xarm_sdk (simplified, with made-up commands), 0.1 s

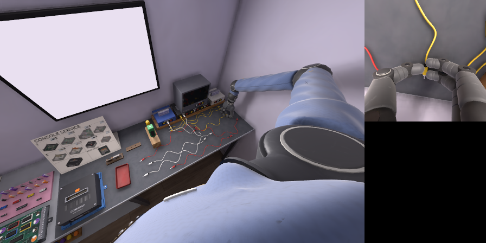R 613 -806 12, 1 -10 -99, 98 18 -1, 2, tips 0 -13 159, 15 10 161, -15 13 161. Base. Head -29 52. Camera 122 -48 927, 54 -29 -79, -48 -88 0
arm.set_servo_cartesian([613.3, -806.4, 12.2, -179.7, 5.7, 100.3])
arm.set_gripper_position(13)
arm.move_thumb(0.0, -13.5, 158.9)
arm.move_index(15.2, 9.8, 160.6)
arm.move_middle(-15.2, 12.8, 160.9)
base.move(0.0, 0.0, 0.0)
head.move(-28.6, 51.5)

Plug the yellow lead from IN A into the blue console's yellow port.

arm.set_servo_cartesian([613.6, -797.9, 42.5, -179.5, 5.9, 101.7])
arm.set_gripper_position(0)
arm.move_thumb(0.0, -7.8, 155.8)
arm.move_index(15.2, 5.8, 157.6)
arm.move_middle(-15.2, 7.6, 158.6)
